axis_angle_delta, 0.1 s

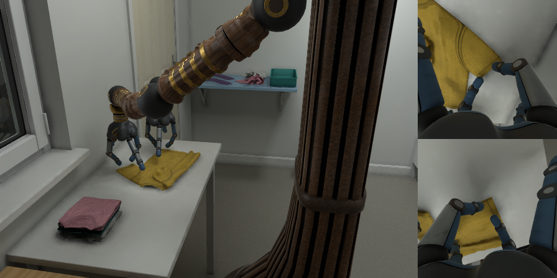R 589 -341 842, 0 0 -100, -98 -19 0, 29, tips 0 -24 179, 143 0 160, 0 24 178, -140 0 163. L 692 -145 846, -1 0 -100, 64 76 0, 36, tips 0 28 179, 146 0 157, 0 -28 179, -144 0 159. Base. Camera 85 1178 1521, 17 -91 -38, -98 -18 -1

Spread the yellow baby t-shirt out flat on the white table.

right position: 0.2 0.0 -0.1; rotation: 0.03 -0.04 1.00 0.5; gripper: 2.9; thumb: 0.0 0.0 0.0; index: 0.4 0.0 -0.4; middle: 0.0 0.0 0.0; ring: -0.6 0.0 -0.6
left position: 0.3 -0.1 -0.1; rotation: -0.56 -0.62 -0.55 0.8; gripper: 3.6; thumb: 0.0 0.0 0.0; index: 0.0 0.0 0.0; middle: 0.0 0.0 0.0; ring: -0.2 0.0 -0.1
base: 0.0 0.0 0.0
